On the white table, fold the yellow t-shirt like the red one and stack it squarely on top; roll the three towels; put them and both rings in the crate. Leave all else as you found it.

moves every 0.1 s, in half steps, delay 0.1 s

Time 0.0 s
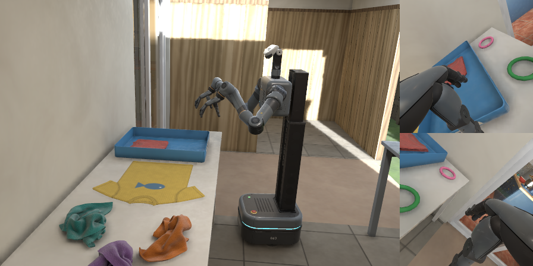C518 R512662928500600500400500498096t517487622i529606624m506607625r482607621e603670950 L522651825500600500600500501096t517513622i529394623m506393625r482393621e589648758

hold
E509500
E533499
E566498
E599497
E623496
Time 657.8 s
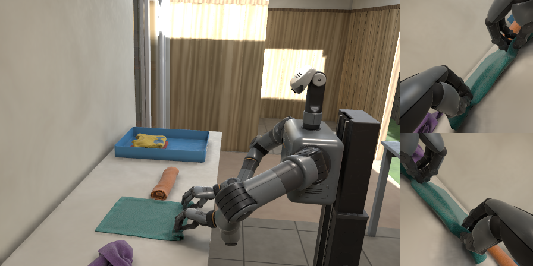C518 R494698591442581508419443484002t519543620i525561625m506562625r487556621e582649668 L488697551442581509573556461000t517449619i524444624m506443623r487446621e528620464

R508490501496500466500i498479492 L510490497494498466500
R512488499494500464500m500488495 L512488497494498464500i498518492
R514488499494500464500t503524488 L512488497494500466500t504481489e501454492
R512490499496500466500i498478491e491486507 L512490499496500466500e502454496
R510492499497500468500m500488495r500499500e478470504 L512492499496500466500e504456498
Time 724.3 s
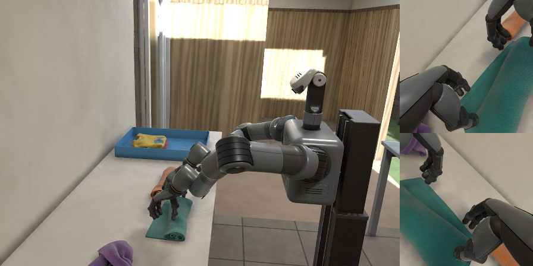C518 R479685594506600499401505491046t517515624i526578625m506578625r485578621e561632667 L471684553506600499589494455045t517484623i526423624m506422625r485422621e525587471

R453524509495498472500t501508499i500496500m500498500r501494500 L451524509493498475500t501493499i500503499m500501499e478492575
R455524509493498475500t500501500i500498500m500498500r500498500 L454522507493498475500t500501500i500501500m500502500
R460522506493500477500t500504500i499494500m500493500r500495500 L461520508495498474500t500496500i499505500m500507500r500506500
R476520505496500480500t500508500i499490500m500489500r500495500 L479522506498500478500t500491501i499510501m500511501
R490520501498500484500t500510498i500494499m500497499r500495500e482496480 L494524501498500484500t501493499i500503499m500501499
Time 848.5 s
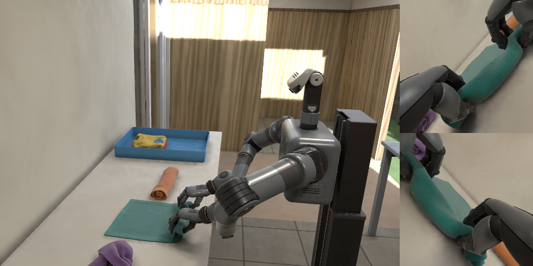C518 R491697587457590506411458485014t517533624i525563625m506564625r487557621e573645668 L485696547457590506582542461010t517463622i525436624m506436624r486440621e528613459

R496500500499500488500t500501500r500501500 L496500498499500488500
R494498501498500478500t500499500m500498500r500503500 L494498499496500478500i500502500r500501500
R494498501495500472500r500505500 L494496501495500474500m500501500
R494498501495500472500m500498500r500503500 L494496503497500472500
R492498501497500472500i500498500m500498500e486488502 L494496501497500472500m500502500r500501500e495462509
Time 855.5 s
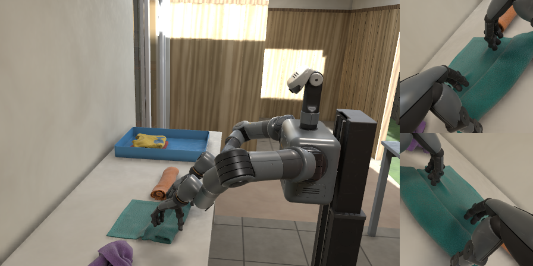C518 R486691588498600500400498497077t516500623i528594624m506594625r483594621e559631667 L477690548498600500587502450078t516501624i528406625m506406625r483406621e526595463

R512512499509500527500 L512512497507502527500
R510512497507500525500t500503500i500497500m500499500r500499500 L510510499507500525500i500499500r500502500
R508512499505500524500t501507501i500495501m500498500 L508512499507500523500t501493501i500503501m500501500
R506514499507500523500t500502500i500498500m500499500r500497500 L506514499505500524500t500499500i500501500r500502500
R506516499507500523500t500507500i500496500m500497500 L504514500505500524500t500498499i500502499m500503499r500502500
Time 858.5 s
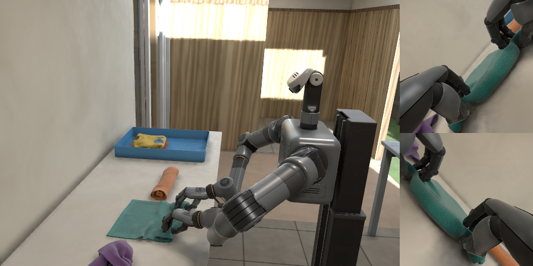C518 R487697588447584513415447493009t516535622i525561625m506560624r487557621e566645665 L477696548447584514571553454007t517463621i525441624m506439623r486442621e533621455

Rt501504499i499493498m500498499 Lt501494498i499508498r500502500
Rt501502500i499494499m500498500 Lt500497499i499506499m500503500r500502500
Rt501501500i500495499m500499500r500499500 Lt500499500i500505499m500502500
Rt501500500 Lt500500501i500503499m500501500
Rr500499500 Lr500502500
Rt500501500 Lt499500500
Rt500501500i500496499 Li500502500m500501500
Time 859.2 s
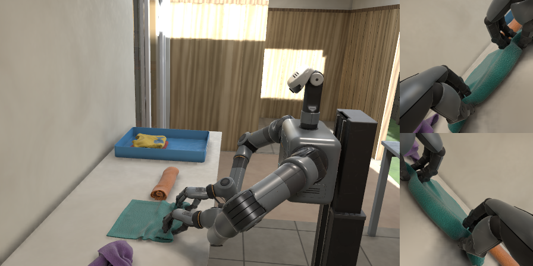C518 R487697588447584513415447493013t517532623i525561625m506560625r487554621e566645665 L478696548447584513571553454011t518467623i525441624m506439624r487445621e533621455

Rt500501500
R500500504499500490500i500497499r500501500 L502498500497498492500t499500500r500499500
R502494504496498480500i500498499r499506500 L506492499496496482500i500499500r499494500
R504490502493496475500t500503500i500497499r500502500 L510486499493496477500t500498500i500502499r500498499e494464499
R506486499493494475500t501507498i500494498m500498499r500499500 L512486499493496475500t501494499i500505499m500501500r500502500e492460501
R506486501495496474500t501511497i499492498m500497499 L512486499493496473500t501491498i499507498m500502499
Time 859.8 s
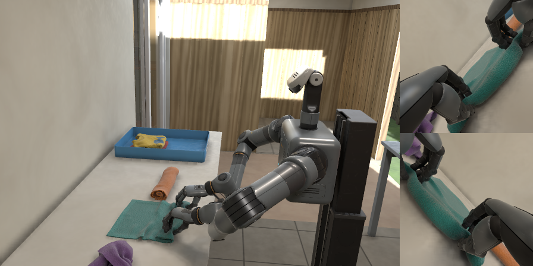C518 R488696588456590510410457493014t516531624i525562625m506560624r486558621e566642667 L479695548456589510578543454012t517468623i525440625m506440624r486442621e532617455

R504486500495496472500t501511497 L510486499495496472500r500503500
R504486500495496472500r500499500 L508486499495496472500t501495499r500502500
R502486500495498472500t501508498 L508488499495496472500t500497499i500503499m500501500
R504488500495498472500t501507498r500499500e485464506 L508488499495496472500t500497499
R504486500495496472500t501505499i500496499 L508488499493496473500t500498499
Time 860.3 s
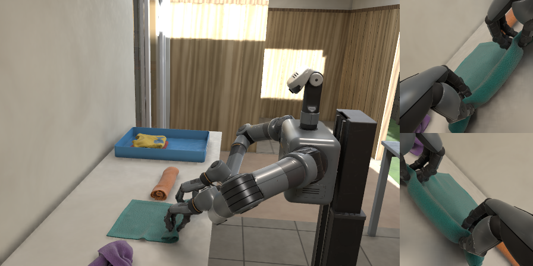C518 R490693588480598504402480491009t516533623i525559625m506559624r487554621e564635669 L483692547480598504587520455009t517467623i524442624m506441624r487446621e531607456

R498490500495496472500t501504499m500499500 L504490500493498473500t500498500i500502500
R492494501495498472500t501504499i500497499 L496494500495498472500t500499500i500501500e488458519
R488496501495498472500t501503499r500499500 L492496499497496472500
R488496501495498472500 L492498501495496472500r500501499
R488496501495498472500t501502500i500498500 L492498501495496472500
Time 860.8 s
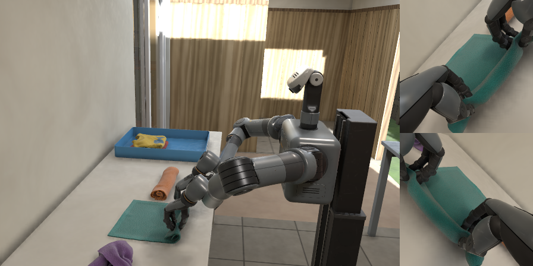C518 R490691588505600499401505488010t516532623i525559625m506559624r487554621e559626669 L484690547506600499590495457010t516468624i524442625m506441624r487446621e528597460

R488496501495496472500 L492496501495496472500
R488498501495498470500 L490498501495498470500e484466540
R484500504495500468500 L484502502495498468500e481474546
R482504502494500466500r500499500 L482504502494498466500e479486549
R482504502494500466500 L482504502494500466500e479502545
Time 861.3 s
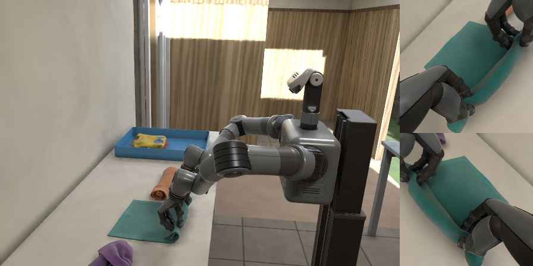C518 R488691588532595495406531486011t517531624i525559625m506559624r487553621e552622665 L482690547532595495586469460010t516468624i524442625m506441624r487447621e523589470

R482504502494500466500 L482504502496500466500e480518538
R482504502496500466500 L484504502496500464500
R484506502496500466500 L486506502494500466500
R486506502495500468500 L486508504495500468500
R486508502495500470500 L486510504497500470500
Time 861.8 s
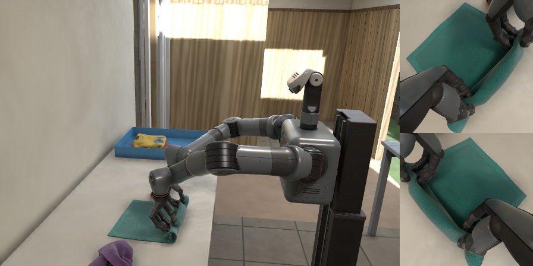C518 R484692589560579492421559484011t517531624i525559625m506559624r487552621e543623655 L478691548560580491572442462010t516468624i524442625m506441624r487447621e518594481

R486510502495500470500 L486510502497500470500
R486510502497500470500 L486510502495500468500
R486510502497500470500 L486508502495500470500
R490506501498500480500 L490506501498500480500
Lm500499501
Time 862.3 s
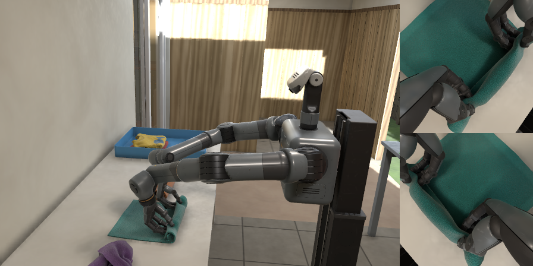C518 R481693589580559489440578481011t517531624i525559625m506558624r487552621e535626641 L475692548580559489552422465009t516468624i524443625m506442624r487448620e514608495

R500498502500500500500 L502500500
hold
hold
hold
hold
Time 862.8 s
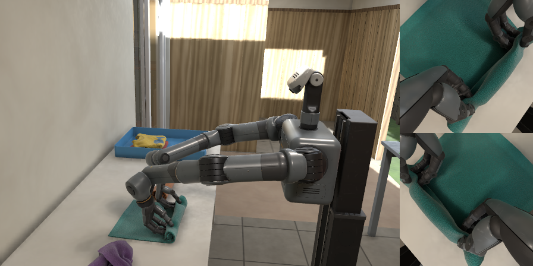C518 R480693589582556488443580480011t517531624i525559625m506558624r487552621e534626639 L475693548582556489550421465009t516468624i524443625m506441624r487447620e514610497

R500502500
hold
hold
hold
R490496501 L488498501
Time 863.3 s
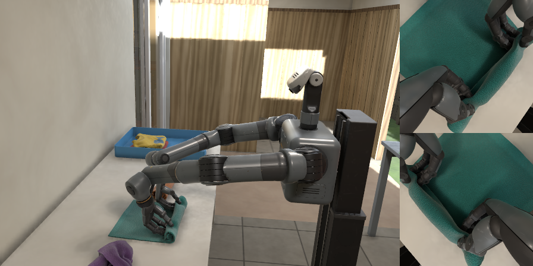C518 R480694589582556488443580480011t517531624i525559625m506558624r487552621e534626639 L475693548582556489550421465009t516468624i524443625m506441625r487447620e514610497

R480494502500500502500 L478496502
R474494503 L476494503500500502500
R474496505500500502500 L476496505500500504500
R478498504500500504500e490490479 L478496504500500504500
R482500502501500506500 L482500502500500504500
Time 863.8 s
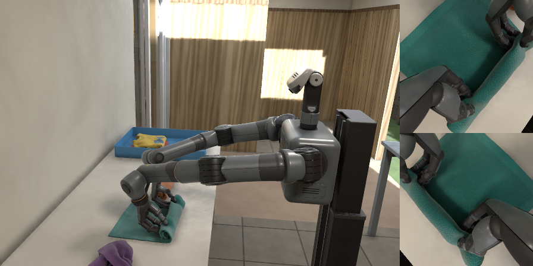C518 R474693590581557488442579480011t517531624i525559625m506559624r487552621e532626634 L469692549581558489551422465009t516468624i524443625m506441625r487448620e514612501

R484500502501500506500 L484502502500500504500
R484502502500500504500 L484502502500500504500
R482502502500500504500 L482502502501500506500
R482502504500500504500 L484502502
L490500501
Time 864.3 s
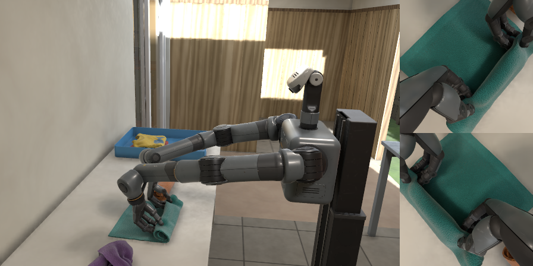C518 R470693591579561489438576481011t517532624i525559625m506559624r487552621e530624629 L464692550579561489554424465009t516467623i524443625m506441625r487447620e514614506

R498500500502500502500 L498500502500500502500
hold
hold
hold
hold
hold
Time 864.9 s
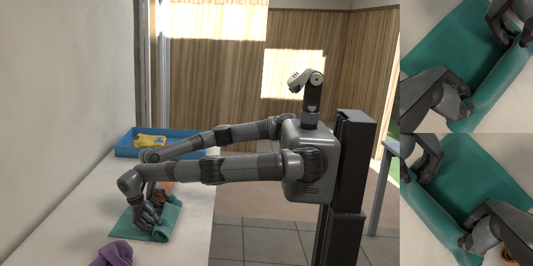C518 R469693591578562489438576481011t517532624i525559625m506559624r487552621e530624628 L463692550578562489555424465009t516467623i524443625m506441625r487447620e514615507

R496498502501500506500r500501500 L496498500501500506500t500499500
R494496501501500512500t500501499i500500499m500501500r500505500 L492498501501500512500t501500500i500498500m500499500r500496501e498478478
R492496501502500516500t500498500i500504500m500505501r499511500 L492498501502500516500t500503500i501494500m500495500r499491500e495472474
R492498501502500516500t500499500i500503500m500503500r499509500 L494498501502500514500t500501500i500496500m500497500r499491500
R494500501502500514500t500495500i501507500m500506500r499510500 L494500501501500512500t500505500i501493500m500494500r499491500
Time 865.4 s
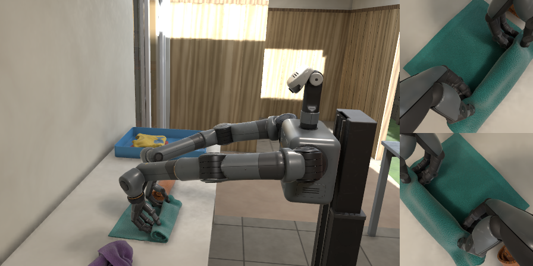C518 R467693591572568490431570482014t517531624i525561625m506562625r486559621e531624633 L462692550572568490561430464014t517469624i525439625m506438625r486442621e514611504

R494500501501500512500t500499500i500503500m500502500r500503500 L492500501501500512500t500502500i500498500m500498500r500495500
R492500501501500510500t500495500i501506500m500506500r499506500 L490500501501500512500t500506500i501494500m500495500r499493500
R492500501501500510500t500499500i500501500m500502500r500502500 L492500501503500512500t500502500i500498500m500498500r500497500
R492500503504500518500t500495500i500504500m500505500r500505500 L492500501502500520500t500505500i500495500m500495500r500495500
R492498503505500528500t500498500i500501500m500501500r500501500 L492498499503500528500t500502500i500498500m500498500r500498500
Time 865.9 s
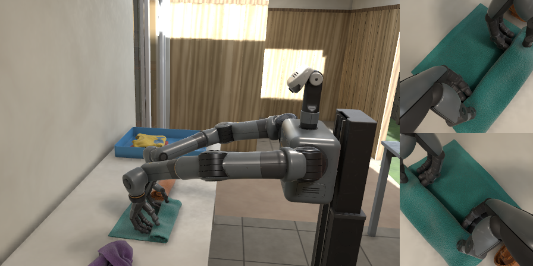C518 R465694591564576491424562483024t517527624i525568625m506567625r486567621e533623637 L459693550564576491569438463025t517474624i525433625m506433625r486432621e514607499

R494496501503500532500t500495500i500504500m500504500r500504500 L496496500505500532500t500505500i500496500m500496500r500496500
R496496500503500532500t500498500i500501500m500501500r500501500e521490544 L496496500505500530500t500502500i500498500m500498500r500498500e508460467
R496498502505500528500t500495500i500505500m500505500r500505500 L496498500503500528500t500505500i500496500m500495500r500496500
R494498503503502524500 L494500501503500524500t500503500m500497500
R496500500502500514500 L496500502504500514500
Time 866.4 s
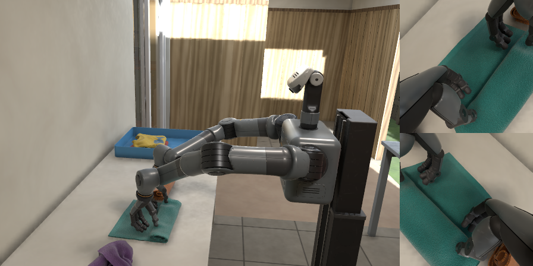C518 R462694592541591495410540485035t517521624i526572625m506572625r485572621e538622648 L457693551541591494583460461035t517479624i526428625m506427625r485427621e515597489

Li500499500r500499500
R500500498500500500500
hold
R500498500t500498500i500501500m500501500r500501500 L502500500t500502500i500498500m500498500r500498500
R502494500500498498500t500496500i500504500m500504500r500504500 L508494499500498498500t500505500i500495500m500495500r500495500
R504488500500496498500t500499500i500501500m500501500r500501500 L512488497500496498500t500502500i500498500m500498500r500498500
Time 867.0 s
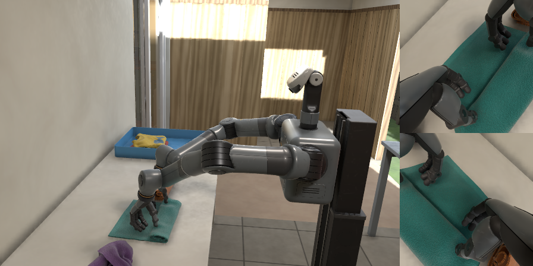C518 R462694592538593495408536485039t516519624i526574625m506575625r485575621e539622650 L456693551538593495584464460038t516480624i526426625m506426625r485425621e516596488

R506486499500494498500t500494500i501506500m500506500r499506500 L512486497500494498500t500507500i501494500m500494500r499494500
R508488499500494498500t500498500i500502500m500502500r500502500 L514486496500494498500t500502500i500498500m500498500r500498500
R514494498501496506500t500493500i501507500m500507500r499507500 L518490498499496506500t500507500i501493500m500493500r499493500
R524498497502500514500t500498500i500501500m500501500r500501500 L526498497500500514500t500502500i500499500m500499500r500499500
R530500497502500518500t500494500i501506500m500506500r499506500 L530500497502500518500t500507500i501494500m500494500r499494500
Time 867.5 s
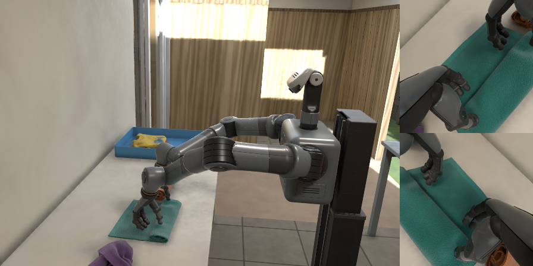C518 R464691591537593497409536481050t516514624i527580625m506580625r484580621e540621652 L460690550537593496586464464051t516487624i527419625m506419625r484419621e517592485

R528500497502500520500t500490500i501510500m500510500r499510500 L530500495502500520500t500510500i501490500m500490500r499490500
R520510498502500520500t501486500i501514500m500514500r499514500 L522508496502500520500t500513500i501487500m500486500r499487500
R512516499502500518500t501498500i500501500m500501500r500501500 L514516498502500518500t500501500i500499500m500499500r500499500
R510520499502500518500t500498500i500501500m500502500r500502500 L510522499502500516500t501502500i500499500m500499500r500499500
R508520499502500518500t500497500i500503500m500503500r500503500 L508520499502500518500t501503500i500497500m500497500r500497500
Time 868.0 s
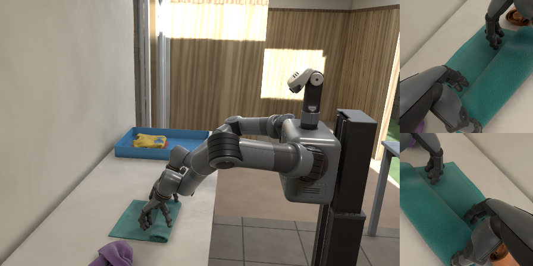C518 R469693591520598498404520482075t517501624i528593625m506593625r483593621e547622660 L465692550520598497591480464076t516499624i528407625m506407625r483407621e520588479

R508516499502500518500 L508516499504500520500
R508512499502500520500i500503499 L508512499504500522500i500498500m500497500r500497500
R508512499502500522500 L508512499502502522500t500501500i500499500
R508512499502500520500t500501500m500498500r500497500e517516510 L506510499502502520500t500498500i500501500m500502500r500503500e504528481
R506508501501500512500t500500499m500500499r500495500 L506508499501500512500t500497500m500500499r500505500e503516490
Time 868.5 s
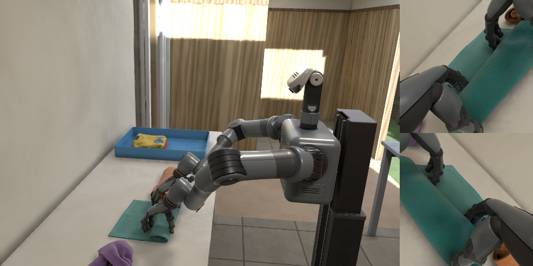C518 R471697590502600500402502482081t517498624i528595625m506596625r483595621e552628663 L467696549502600500593498464081t517502624i528405625m506404625r483404621e521597472

R506504499t500508501i500495501m500498500r500495500 L506504499t500485501i500507501m500504500
R508502497500500502500t500501500i500497500r500498500 L506500499500500502500t501471499i499516500m500508499r500503500
R508500497t500505500i500495500m500495500r500495500 L506500499t502463496i498521500m500512500r500503500
R508500499500500502500t500502500i500497500 L508500499500500502500t502470494i499519498m500512499r501506500
R506500499t500505500i499494500m500493500r500495500 L508500499t501478492i499519496m500517498r501511500
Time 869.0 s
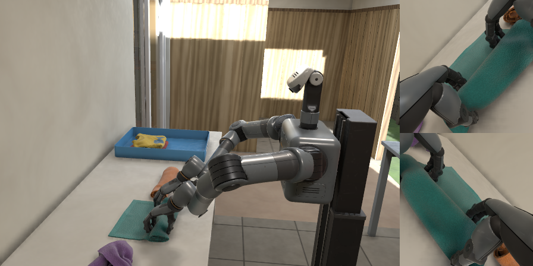C518 R472698590496600501402496482073t517502624i528591625m506593625r484590621e554629664 L468697549496600500593504464043t518476623i527420626m506413624r484410621e522600470

R508500499t500508500r500495500 L508500499500500502500t500492497m500516498r501515500
R508500499500500502500t500509500i499494500m500493500r500495500 L508502499t499500500i500507498m500510499r501513500
R508502499t500509500r500495500 L508502499500500502500t499507502i500501500m500502500r501507500
R506500499500500502500t500503500i499493500m500493500r500495500 L508502499500500502500t499513503i500497501m500498501
R506500499500500504500t500502500i500495500r500495500 L508500499500500504500t499517504i501493502m500495502r500498500
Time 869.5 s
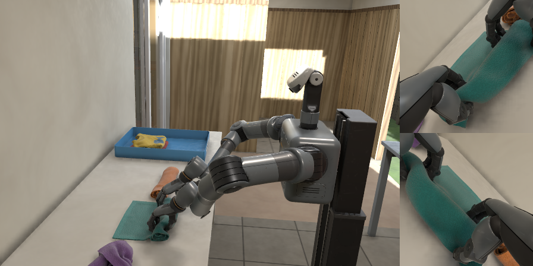C518 R474698590494600501402494482055t517513624i527584625m506583625r484582621e555630665 L470697549494600501593506464016t518463620i525432623m506430623r485427621e522601468

R506500499501500506500t500505500i499494500m500495500r500495500 L506498499500500504500t499512503i500497501m500499501r500501500
R508500499501500506500t500508500i500495500m500495500r500495500 L506498499501500506500
R508498499501500506500t500505500i499495500m500495500r500495500 L506498497501500506500t500498500i500503500m500502500r500503500
R506498501501500506500t500504500i499494500m500495500r500495500 L508500497501500506500t501494499r501506500
R506500499501500508500t500505500i499494500m500494500r500495500 L506500499501500508500t501483496i499508498m500503499
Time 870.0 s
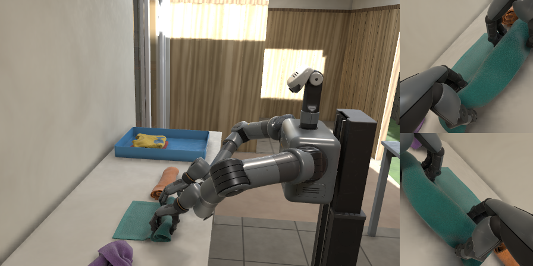C518 R476698590489599501402490482040t517519624i526576625m506575625r485574621e557631666 L472697549490599501593510464034t517478624i526428625m506428624r485428621e523602466

R508500499501500508500i499494500m500494500r500495500 L506500501501500510500t502473492i499514496m500507498
R508500499501500510500t500506500i499493500m500494500r500495500 L508500499501500510500t503469488i499518494m500509497r500502500
R506500499501500512500t500506499i499493499m500494499r500495500 L508498499501500512500m500508498r500503500
R508502499501500512500t500506499i499494499m500494499r500495500 L508500499501500512500t503480491i499515495m500508498r500504500
R504500500501500508500i500497499m500498499 L504500500501500508500t503480491
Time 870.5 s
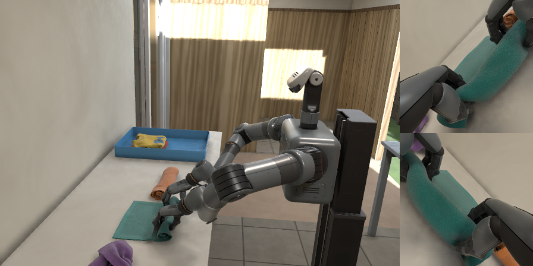C518 R477697590481598502403481482026t517525624i525567625m506567625r486566621e560634667 L473696549481598502591519464009t517459620i525436623m506434623r486434621e524605464

Rt501514496i499491498m500496499r500495500 Lt503480491i499516495m500508498r500503500
Rt503527491i499484495m500493497 Lr500503500
R500502500t504532487i498481494m500490497 Lt503481492i499516495
Rt502525489r500498500 Lt502483493i499515496
Rt502522491i499487495r500497500 Lt502485494i499514496m500507498r500502499
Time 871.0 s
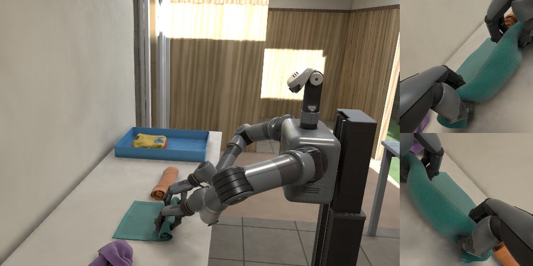C518 R477697589477597502404478482010t518535622i525561624m506563624r486561621e561635667 L474696549477597502591522464008t517459620i525435624m506435624r486438622e525607464

R500502500500500498500t501517494i499489496m500494498 L500500498500500498500t502488496i499513497m500506499r500503499
R500500500499500488500t501513496i499491498m500495499r500497499 L500498498499500488500t501490497i499511497
R500498500498500478500t500510497i499492498r500497499 L498498498498502478500t501491497i499510497e495466511
R500498500497500472500t500508498i499493499m500496499e473468495 L498496500497502472500t501492498i499509498m500505499r500502500
R500498500497500470500t500506498i500495499r500497500 L498496500497500472500t501494498i499508498m500503499
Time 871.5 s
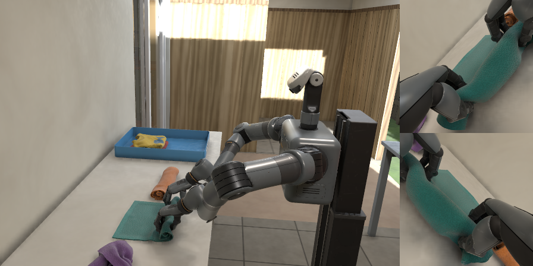C518 R478697589488599501402488482012t518533623i525560624m506562624r486558621e559633667 L474696548488599501592512463009t518461622i525436624m506436624r486440621e524603465

R498496500497502472500t500505499i500497500m500498500 L498494500497500472500t500495498i499507498
R500498500497502472500t500504499 L498498498497502470500t500496499i500505498r500502500
R500496500497500470500t500504499i500498499m500499500 L498494498497502470500t500497500i500504499m500501500
R500496500497500468500t500504499i500498499 L498494500495500470500t500497500
R498494500497502468500t499503499r500499500 L496494500495500470500
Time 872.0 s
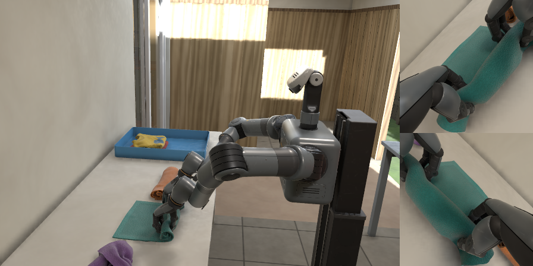C518 R479696589515599498403514483014t518530624i525560625m506561624r487556621e553625665 L475695548515599499591485462012t517465623i525436624m506437624r486442621e522592471

R500494500497502470500i500498500 L496496498495500470500t500497499e490472541
R500496500497502470500 L496496498497500470500t500498499i500503500e491494529
R500496500497502468500t500503500i500498500 L498496498497502468500
R498496498497502468500 L498498500497502468500t500498500i500502500
R498496498495500470500 L498498502497502470500
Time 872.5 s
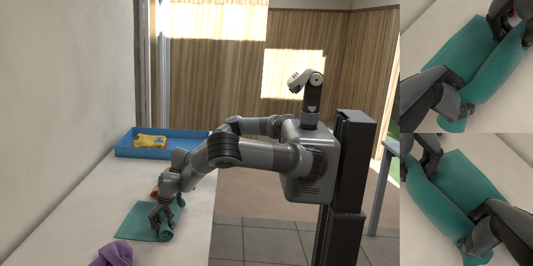C518 R479695589542590495410541484015t517529624i525561625m506561624r487555621e546622659 L474694548542591495583459462013t517467623i525437625m506437624r486442621e519587481

R498498500495500470500e477494472 L498498502495502470500t500498499r500501500
R498498500497502472500r500499500 L496498500495502470500t500498499
R498498500497502472500t500504499 L496498500497502470500
R498498500495502470500 L496500500497502470500r500501500
R496498500495500472500 L496500500495502472500
